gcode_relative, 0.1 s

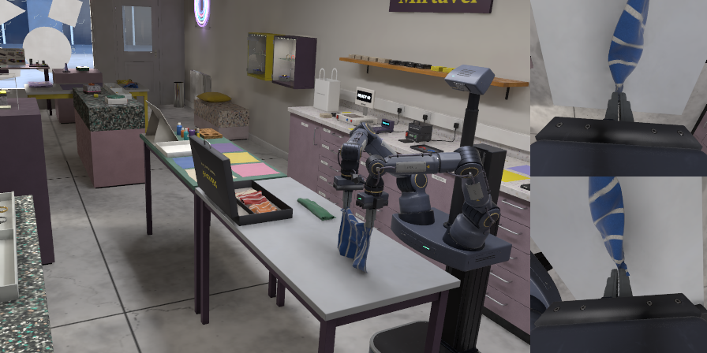R 528 -53 1059, 0 0 -100, 96 -27 0, 2. L 554 134 1058, 0 0 -100, -100 0 0, 2. Base. Camera 1681 1518 1774, -43 -85 -30, -90 44 4

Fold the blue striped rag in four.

T1 G91 G1 X10.2 Y-3.2 Z8.4 A-0.1 B-0.2 C2.3 S0.0
T2 G91 G1 X6.5 Y-1.6 Z9.2 A0.0 B0.0 C0.0 S0.0
